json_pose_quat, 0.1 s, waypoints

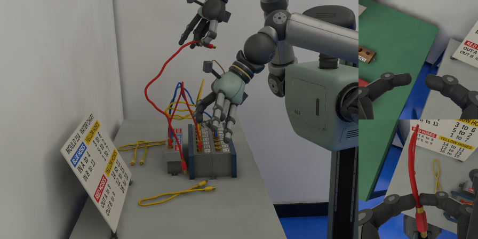R 547 14 548, 47 2 -88, 5 -100 1, 1, tips 0 -11 127, 23 78 145, 0 8 131, -23 88 140. L 673 306 403, 70 0 -71, 0 -100 1, 17, tips 0 18 129, 23 -103 129, 0 -16 131, -23 -101 131. Base. Camera 1050 1224 726, -32 -90 -30, -94 35 -5
{"right": {"position": [0.547, 0.014, 0.548], "rotation": [0.003, -0.970, -0.025, -0.242], "gripper": 0.001, "thumb": [0.000, -0.011, 0.127], "index": [0.023, 0.078, 0.145], "middle": [0.000, 0.008, 0.131], "ring": [-0.023, 0.088, 0.140]}, "left": {"position": [0.673, 0.306, 0.403], "rotation": [0.003, 0.924, 0.003, 0.381], "gripper": 0.017, "thumb": [0.000, 0.018, 0.129], "index": [0.023, -0.103, 0.129], "middle": [0.000, -0.016, 0.131], "ring": [-0.023, -0.101, 0.131]}, "base": [0.000, 0.000, 0.000]}

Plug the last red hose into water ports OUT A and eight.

{"right": {"position": [0.548, 0.015, 0.548], "rotation": [0.001, -0.970, -0.030, -0.242], "gripper": 0.000, "thumb": [0.000, 0.005, 0.117], "index": [0.023, 0.078, 0.146], "middle": [0.000, -0.019, 0.109], "ring": [-0.023, 0.089, 0.140]}, "left": {"position": [0.672, 0.307, 0.403], "rotation": [0.001, 0.925, 0.004, 0.381], "gripper": 0.018, "index": [0.023, -0.102, 0.130], "ring": [-0.023, -0.103, 0.129]}, "base": [-0.002, 0.016, -0.013]}
